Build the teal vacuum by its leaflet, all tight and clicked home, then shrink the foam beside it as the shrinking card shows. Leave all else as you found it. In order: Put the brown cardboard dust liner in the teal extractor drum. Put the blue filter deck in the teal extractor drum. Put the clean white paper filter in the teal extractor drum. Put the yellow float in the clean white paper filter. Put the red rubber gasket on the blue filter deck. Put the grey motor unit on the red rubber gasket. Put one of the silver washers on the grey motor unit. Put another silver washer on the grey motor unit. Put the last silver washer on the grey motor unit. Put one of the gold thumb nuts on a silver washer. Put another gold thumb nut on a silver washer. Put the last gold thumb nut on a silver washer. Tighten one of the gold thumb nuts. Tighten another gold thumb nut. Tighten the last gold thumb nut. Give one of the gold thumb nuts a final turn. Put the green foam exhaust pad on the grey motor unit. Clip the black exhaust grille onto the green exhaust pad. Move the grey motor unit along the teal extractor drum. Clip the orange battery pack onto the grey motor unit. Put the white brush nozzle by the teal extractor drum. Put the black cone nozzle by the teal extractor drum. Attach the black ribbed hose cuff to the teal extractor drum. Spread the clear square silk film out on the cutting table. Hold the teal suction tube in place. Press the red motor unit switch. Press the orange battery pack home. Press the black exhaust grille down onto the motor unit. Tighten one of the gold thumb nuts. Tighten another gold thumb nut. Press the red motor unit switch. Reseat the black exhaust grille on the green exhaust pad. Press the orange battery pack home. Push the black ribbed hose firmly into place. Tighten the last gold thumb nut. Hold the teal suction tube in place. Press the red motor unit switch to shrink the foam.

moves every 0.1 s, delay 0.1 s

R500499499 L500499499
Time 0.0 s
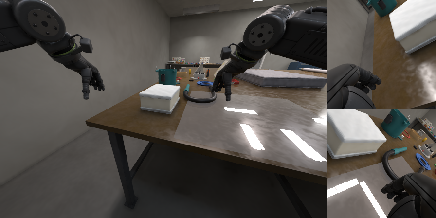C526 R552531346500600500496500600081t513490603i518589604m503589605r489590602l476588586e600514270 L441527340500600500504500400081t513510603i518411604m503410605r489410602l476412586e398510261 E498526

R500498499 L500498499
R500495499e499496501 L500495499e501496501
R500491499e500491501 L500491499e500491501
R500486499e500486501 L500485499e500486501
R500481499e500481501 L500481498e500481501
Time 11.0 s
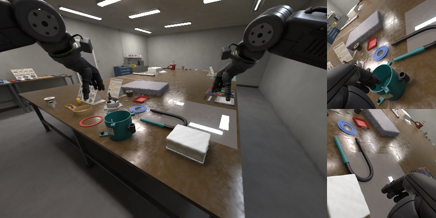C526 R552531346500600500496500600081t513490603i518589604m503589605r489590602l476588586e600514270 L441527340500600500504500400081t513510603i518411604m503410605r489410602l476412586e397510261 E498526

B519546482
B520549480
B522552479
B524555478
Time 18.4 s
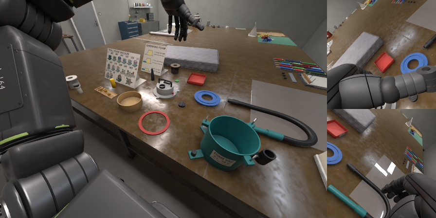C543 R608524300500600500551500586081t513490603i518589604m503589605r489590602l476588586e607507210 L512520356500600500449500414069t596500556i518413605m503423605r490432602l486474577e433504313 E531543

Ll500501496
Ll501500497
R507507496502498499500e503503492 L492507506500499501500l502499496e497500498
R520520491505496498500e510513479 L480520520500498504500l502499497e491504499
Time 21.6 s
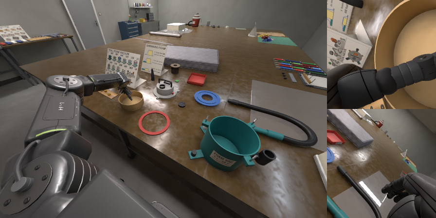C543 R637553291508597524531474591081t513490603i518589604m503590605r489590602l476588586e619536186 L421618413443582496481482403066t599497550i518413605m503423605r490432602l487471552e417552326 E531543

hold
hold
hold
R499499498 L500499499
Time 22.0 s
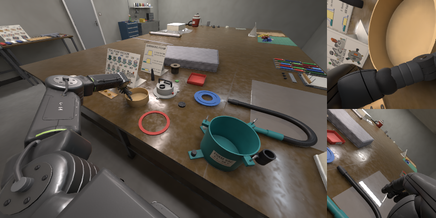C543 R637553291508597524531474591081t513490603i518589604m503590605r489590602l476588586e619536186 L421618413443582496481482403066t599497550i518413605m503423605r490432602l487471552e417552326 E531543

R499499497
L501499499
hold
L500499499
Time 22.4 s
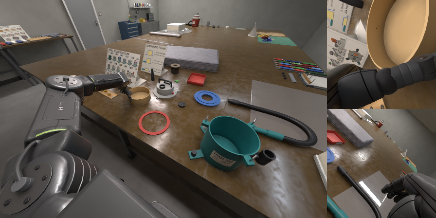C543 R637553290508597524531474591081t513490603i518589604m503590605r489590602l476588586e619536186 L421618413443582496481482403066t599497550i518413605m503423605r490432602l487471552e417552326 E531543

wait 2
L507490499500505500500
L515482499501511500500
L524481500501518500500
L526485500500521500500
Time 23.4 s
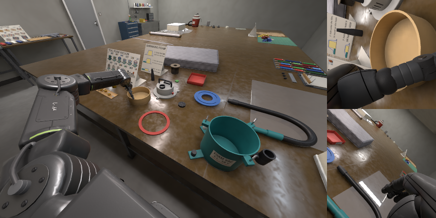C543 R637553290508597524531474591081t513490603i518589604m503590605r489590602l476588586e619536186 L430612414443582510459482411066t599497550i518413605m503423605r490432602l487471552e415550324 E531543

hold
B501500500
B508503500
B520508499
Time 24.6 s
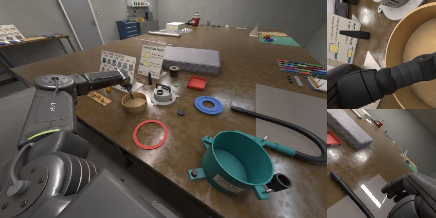C543 R636553289508597524531474591081t513490603i518589604m503590605r489590602l476588586e619537184 L430612413443582511458483411066t599497550i518413605m503423605r490432602l487471552e414550323 E531543

hold
hold
hold
hold
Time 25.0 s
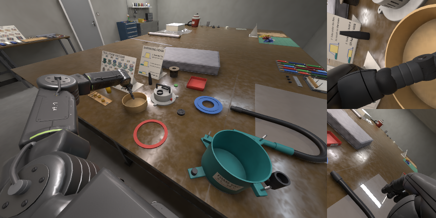C543 R637554290508597524531475592081t513490603i518589604m503590605r489590602l476588586e619536185 L431612414443582510458482411066t599497550i518413605m503423605r490432602l487471552e415550324 E531543

hold
hold
hold
hold
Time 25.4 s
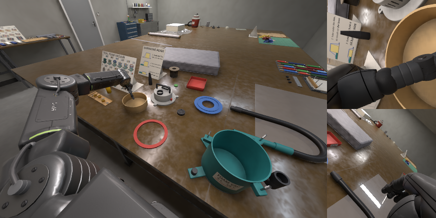C543 R637553290508597524531474591081t513490603i518589604m503590605r489590602l476588586e619536186 L431612414443582511458483411066t599497550i518413605m503423605r490432602l487471552e415550324 E531543

hold
L501515499
L502529499
L503536499500501500500
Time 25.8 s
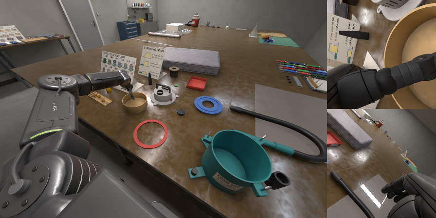C543 R637553290508597524531474591081t513490603i518589604m503590605r489590602l476588586e619536186 L431614414443582511458483411066t599497550i518413605m503423605r490432602l487471552e415551324 E531543

L502534499
L501530499
L500527498
L500524498
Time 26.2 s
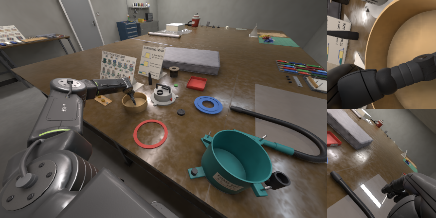C543 R637553290508597524531474591081t513490603i518589604m503590605r489590602l476588586e619536185 L432626414443582511458482411066t599497550i518413605m503423605r490432602l487471552e418555326 E531543

L501522499
L500515499
L500508499
hold
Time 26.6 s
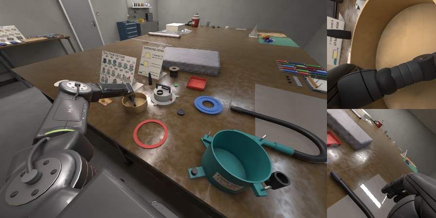C543 R637553290508597524531474591081t513490603i518589604m503590605r489590602l476588586e619536185 L432633414443582511458482411066t599497550i518413605m503423605r490432602l487471552e421558327 E531543

hold
hold
Lt500500499m500487500r500487500
Lt500508495m500483498r500483499
Lt499511493m500483497r499483498
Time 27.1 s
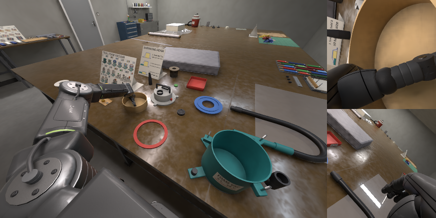C543 R637553290508597524531474591081t513490603i518589604m503590605r489590602l476588586e619536186 L432634414444582511457483411073t599498548i518413605m503413605r489421602l487471552e421559328 E531543

Lm500483495r498483496
Lm500483494r498484495
Lm500484493r498484494
Lm500486493r498484492
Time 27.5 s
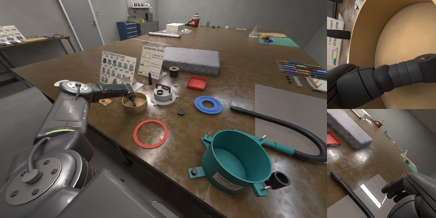C543 R637553290508597524531474591081t513490603i518589604m503590605r489590602l476588586e619536186 L432634414444582511457483411081t598507543i518413605m503392599r488402597l487471552e421559328 E531543

Lm500490495r497485491
Lt501500496m500493496r494485490
Lm500494496r490486490
Lt501501492m500494496r487487489
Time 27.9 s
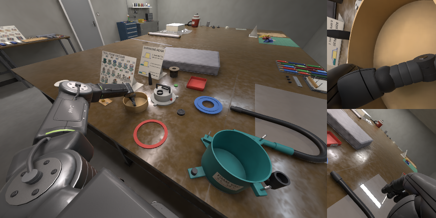C543 R637553290508597524531474591081t513490603i518589604m503590605r489590602l476588586e619536186 L432633414444582511457482411081t598504545i518413605m504382593r491393592l487471552e421559328 E531543

Lt501502489m500495497r487487489
Lt500505492m500496498r486488488
hold
hold
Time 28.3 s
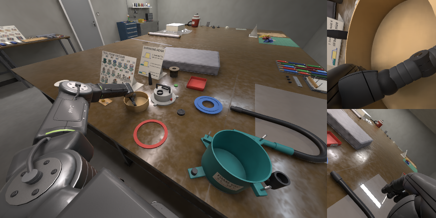C543 R637553290508597524531474591081t513490603i518589604m503590605r489590602l476588586e619536186 L432634414444582511457482412081t600497543i518413605m504376589r490388588l487471552e421559328 E531543

hold
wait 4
L499493500
L498485500
L498474500e494488498
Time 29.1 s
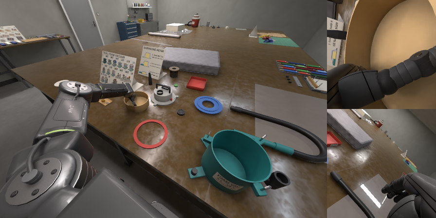C543 R637553290508597524531474591081t513490603i518589604m503590605r489590602l476588586e619536186 L432633414444582511457482412081t600496545i518413605m504375589r490386587l487471552e421558328 E531543

L499466499e493485498
L500461498
L500462498
L500472499
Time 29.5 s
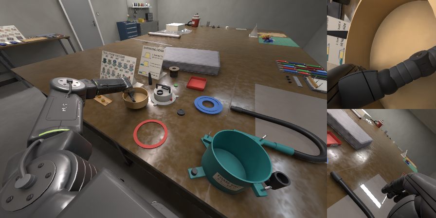C543 R637553290508597524531474591081t513490603i518589604m503590605r489590602l476588586e619536185 L432623414444582511457483411081t600495545i518413605m504375589r489385586l487471552e418554326 E531543

hold
L500495499
hold
hold
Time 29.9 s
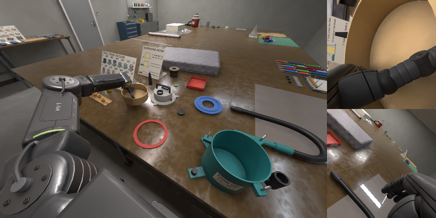C543 R637553290508597524531474591081t513490603i518589604m503590605r489590602l476588586e619536186 L432616414444582511457483411081t600495545i518413605m504375589r489385586l487471552e416552325 E531543

hold
L518490485499506500500
L537481471499512500500
L551475460499516499500
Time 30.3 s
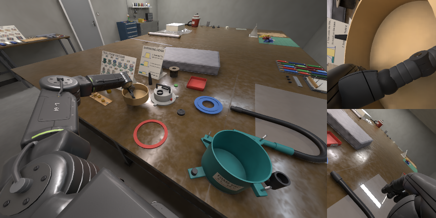C543 R637553290508597524531474591081t513490603i518589604m503590605r489590602l476588586e619536185 L435615412444582512454482413081t600495545i518413605m504375589r489385586l487471552e415552324 E531543

L555473457499518499500
L556472456499518500500e491490492
L556473457499519500500
L555473456498518500500
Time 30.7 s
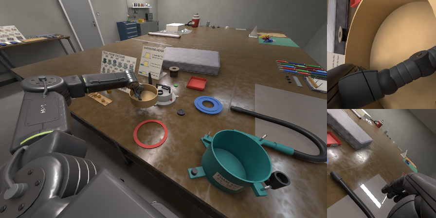C543 R637553290508597524531474591081t513490603i518589604m503590605r489590602l476588586e619536186 L454606399448582524437482424081t600495545i518413605m504375589r489385586l487471552e409549320 E531543

L555473456498518500500
L555473456498518499500
L556473457499519499500
L556473457498519499500e515485509
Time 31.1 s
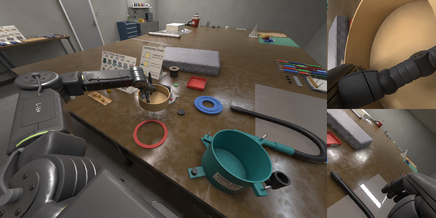C543 R637553290508597524531474591081t513490603i518589604m503590605r489590602l476588586e619536186 L475596383455582535421481442081t600495545i518413605m504375589r489385586l487471552e410545320 E531543

L555473457498519500500e520482511
L555473456498518500500
L555474456499518500500
L555473456499519499500
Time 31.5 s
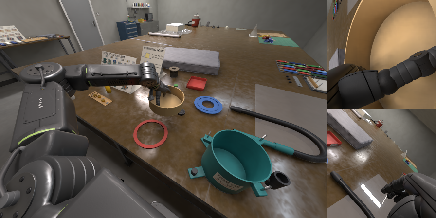C543 R637553290508597524531474591081t513490603i518589604m503590605r489590602l476588586e619536186 L494587368463583542410480461081t600495545i518413605m504375589r489385586l487471552e417540324 E531543

L555473457499519499500e532478512
L555473457498519500500e536475511
L555474457498519500500
L556480456498519500500
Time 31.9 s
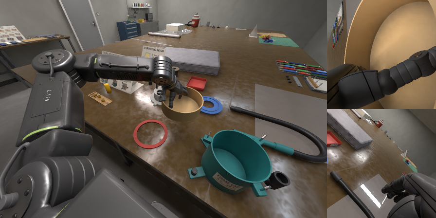C543 R637554290508597524531474591081t513490603i518589604m503590605r489590602l476588586e619536186 L511579356472583548404480479081t600495546i518413605m504375589r489385586l487471552e425534327 E531543

L557486455499519499500
L558493455499519499500e549486508
L558497455498520499500e551488506
L559500455498520499500e553491504
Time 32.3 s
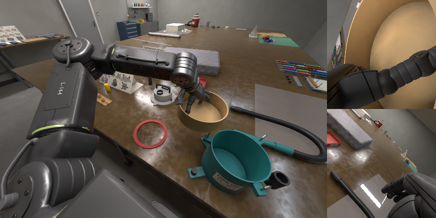C543 R637553290508597524531474591081t513490603i518589604m503590605r489590602l476588586e619536186 L531575342483584552402480501081t600495546i518413605m504375589r489385586l487471552e440528330 E531543

L559501454498520499500e555494502
L558501454498520499500e556497499
L558501454499521499500e556501497
L556506456499521499500e555503494
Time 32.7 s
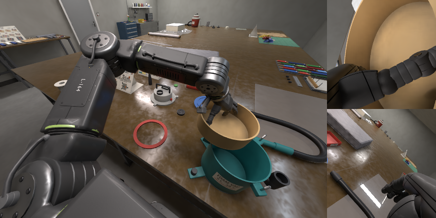C543 R637554290508597524531474591081t513490603i518589604m503590605r489590602l476588586e619536186 L551575327495585553405479524081t600495546i518413605m504375589r489385586l487471552e458525331 E531543

L552513459499519499500
L537528471499513498500
L521540482499507498500
L507534492
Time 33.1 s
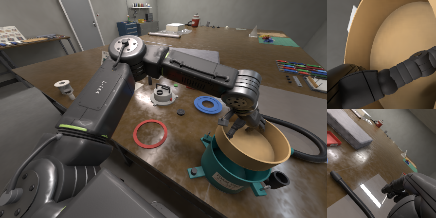C543 R636554290508597524531474591081t513490603i518589604m503590605r489590602l476588586e618536186 L568581315505585553411480542081t600495546i518413605m504375589r489385586l487471552e475527329 E531543

L501520497
hold
hold
hold
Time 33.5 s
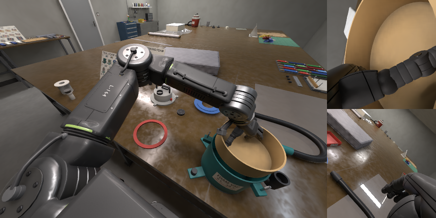C543 R636553290508597524531474591081t513490603i518589604m503590605r489590602l476588586e619536186 L569588313507585552412481543081t600495546i518413605m504375589r489385586l487471552e479532330 E531543

hold
hold
hold
L497499500
L496499500
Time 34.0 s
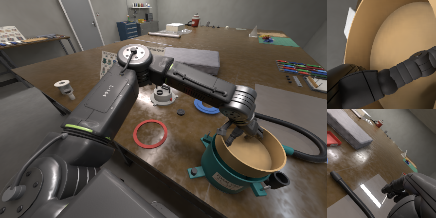C543 R636554290508597524531474591081t513490603i518589604m503590605r489590602l476588586e618536186 L569588313507585552412481543081t600495546i518413605m504375589r489385586l487471552e479532330 E531543

hold
L498500500
hold
hold
hold
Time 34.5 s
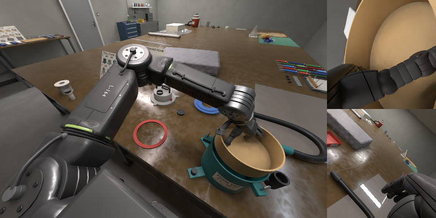C543 R636554290508597524531474591081t513490603i518589604m503590605r489590602l476588586e618536186 L569588314507585552412481543081t600495546i518413605m504375589r489385586l487471552e478532330 E531543

E492500
E468500
E436500
E409500
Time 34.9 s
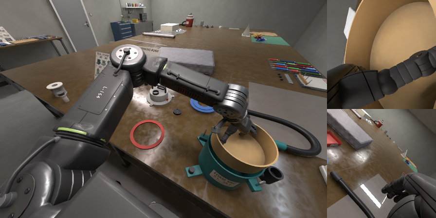C543 R632553300506597525525474593081t513490603i518589604m503590605r489590602l476588586e621536194 L563588318503585552409481537081t600495546i518413605m504375589r489385586l487471552e471532328 E527543

E400500
E412500
E442500
hold
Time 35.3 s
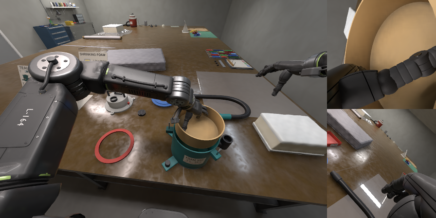C543 R594553346496597525486474596081t513490603i518589604m503590605r489590602l476588586e625536245 L523588336483585550402481498081t600495546i518413605m504375589r489385586l487471552e435532309 E504543

hold
hold
hold
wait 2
L499500498498500499500
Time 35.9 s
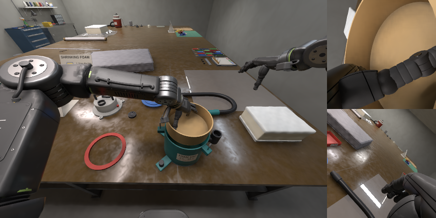C543 R586553352495597525480474595081t513490603i518589604m503590605r489590602l476588586e624536253 L516588337480585548402481492081t600495546i518413605m504375589r489385586l487471552e429532305 E500543

L498502497497501498500
hold
hold
L499499498
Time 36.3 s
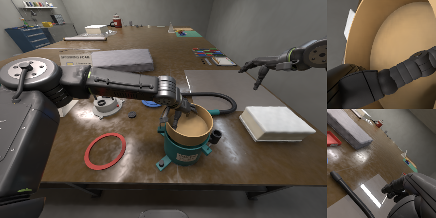C543 R586553352495597525480474595081t513490603i518589604m503590605r489590602l476588586e624536253 L516589337481587546402482493081t600495546i518413605m504375589r489385586l487471552e429533305 E500543

hold
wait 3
L499501500501499499500
L499502501
L499502501
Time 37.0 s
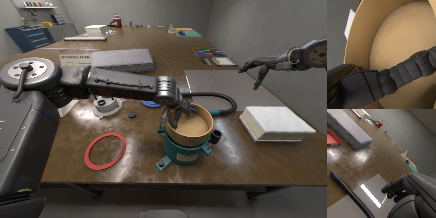C543 R586553352495597525480474595081t513490603i518589604m503590605r489590602l476588586e624536253 L516589337481587547402483493081t600495546i518413605m504375589r489385586l487471552e429533305 E500543

L499501500
hold
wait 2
L499504498
L498508498
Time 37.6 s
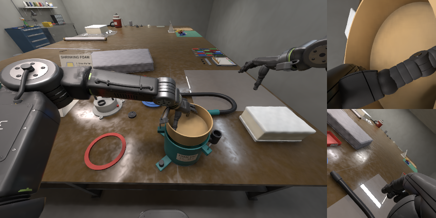C543 R586553352495597525480474595081t513490603i518589604m503590605r489590602l476588586e624536253 L516590337481586547402483492081t600495546i518413605m504375589r489385586l487471552e429534305 E500543

L498511498
L498512498
L499513498
L499512499
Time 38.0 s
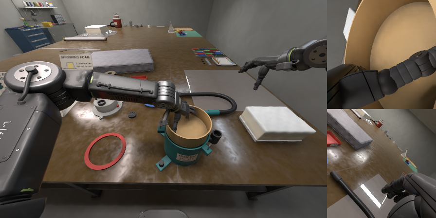C543 R586553352495597525480474595081t513490603i518589604m503590605r489590602l476588586e624536253 L516593337482586547402483492081t600495546i518413605m504375589r489385586l487471552e429535306 E500543

L499508499
hold
hold
hold
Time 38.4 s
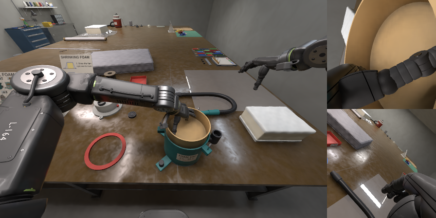C543 R586553352495597525480474595081t513490603i518589604m503590605r489590602l476588586e624536253 L516597337481586547402483492081t600495546i518413605m504375589r489385586l487471552e429537306 E500543

L499508498e503501501
L498517498500500501500
L498524497
L498526497
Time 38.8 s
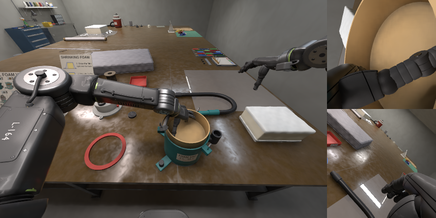C543 R586554352495597525480474595081t513490603i518589604m503590605r489590602l476588586e624536253 L515600337481586547402483492081t600495546i518413605m504375589r489385586l487471552e429538307 E500543

L498527497
L498526498500501500500
L498526498
L498525497
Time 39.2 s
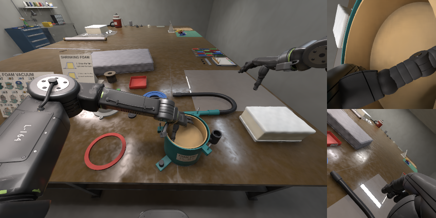C543 R586554352495597525480474595081t513490603i518589604m503590605r489590602l476588586e624536253 L515611336481586547402482493081t600495546i518413605m504375589r489385586l487471552e430545308 E500543

L499517498
hold
L499502499
hold
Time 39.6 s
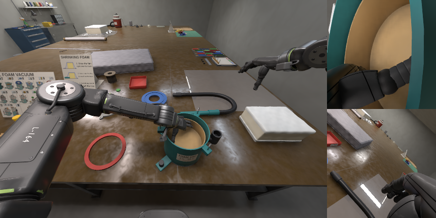C543 R586554352495597525480474595081t513490603i518589604m503590605r489590602l476588586e624536253 L515615336481586547402482493081t600495546i518413605m504375589r488385586l487471552e430548308 E500543

hold
hold
Lt498503505m500512509r499506507l497501501
Lt498502506m500515511
Lt499502504m499516511l497501500
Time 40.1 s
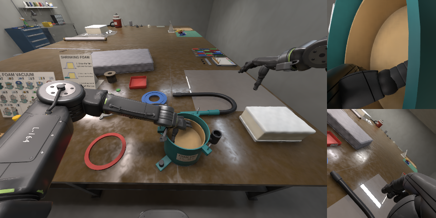C543 R586554352495597525480474595081t513490603i518589604m503590605r489590602l476588586e624536253 L515615336481586547402482493081t599495548i518413605m504381594r488387589l485471552e430548308 E500543

Lt499502502m499517508l497501500
Lt499502501m500517507r500501501l497501500
Lt499502502m500518506
Lm500515503l499500500
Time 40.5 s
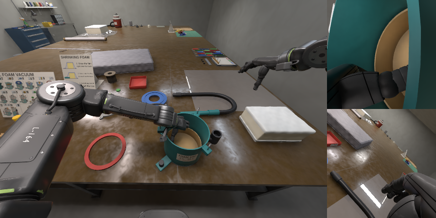C543 R586554352495597525480474595081t513490603i518589604m503590605r489590602l476588586e624536253 L515615336481586547402482493077t598497552i518413605m503403605r488391593l482472553e430548308 E500543

Lt500500501m500511501
Lm500507500
Lm500506499
Lm500506499
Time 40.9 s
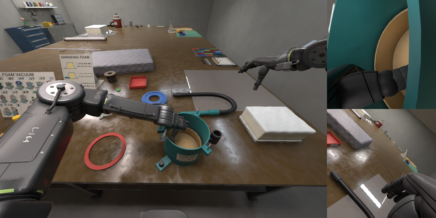C543 R586554352495597525480474595081t513490603i518589604m503590605r489590602l476588586e624536253 L515615336481586547402482493070t597498553i518413605m503417607r488391593l481472553e430548308 E500543

Lm500505498
Lm500504499
Lm500502499
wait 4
L499492499
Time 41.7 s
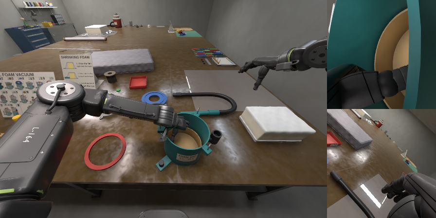C543 R586554352495597525480474595081t513490603i518589604m503590605r489590602l476588586e624536253 L515615336481586547402482493067t597497553i518413605m503423605r488391593l481472553e430548308 E500543

L499479499
L499467499e499477497
L499460498
L499458498
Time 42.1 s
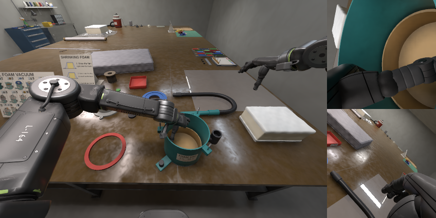C543 R586554352495597525480474595081t513490603i518589604m503590605r489590602l476588586e624536253 L515608336481586547402482493067t597497553i518413605m503423605r487391593l481472553e430545308 E500543

L499458498
L499466499
L499479499
hold
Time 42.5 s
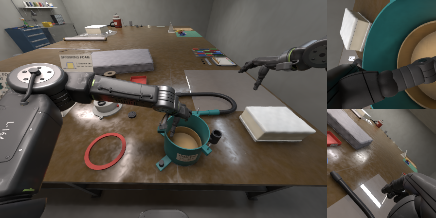C543 R586554352495597525480474595081t513490603i518589604m503590605r489590602l476588586e624536253 L515595336481586547402482493067t597497553i518413605m503423605r487391593l481472553e428535306 E500543

hold
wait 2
Lt499501503
Lt487508520i501499500m500498500r500508504
Lt465514537m501494500r501536508l500499499
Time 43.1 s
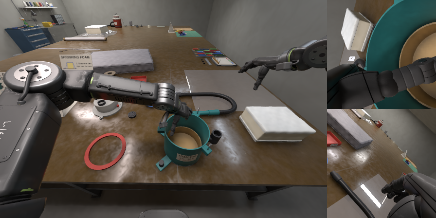C543 R586554352495597525480474595081t513490603i518589604m503590605r489590602l476588586e624536253 L515594336481586547402482493067t597498554i518413605m503423605r487391593l481472553e428535306 E500543

Lt440513542i502498499m502490500r503568488l501498499
Lt433506531m502489500r504563463l501496498
Lr503537456l501496499
Ll501497499
